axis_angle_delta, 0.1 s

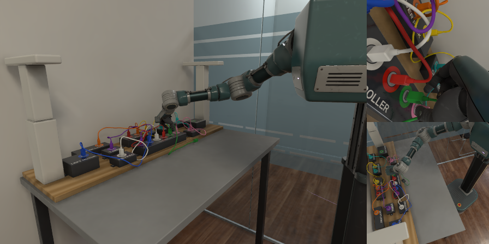R 629 -391 100, -22 -55 -80, 93 -36 -1, 13, tips 15 27 124, 15 67 125, 6 43 70, -10 40 65, -21 38 58. Base. Camera 209 668 402, 30 -93 -23, -95 -31 -1

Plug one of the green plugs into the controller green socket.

position: 0.2 -0.1 0.4; rotation: -0.05 -0.99 0.15 0.1; gripper: 1.4; thumb: 0.1 -0.1 0.0; index: 0.0 0.1 0.0; middle: 0.0 0.0 0.1; ring: 0.0 0.0 0.1; little: 0.0 0.0 0.1
base: 0.0 0.0 0.0
